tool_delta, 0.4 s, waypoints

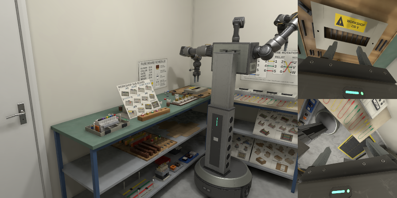R 1223 104 2154, 0 100 0, 95 0 30, 110. L 578 497 2737, 0 100 -1, 65 0 76, 60. Base. Camera 635, 0 25 97, 100 1 0

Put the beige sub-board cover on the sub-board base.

R498499500500500500500 L499620503500501500500 B500500500
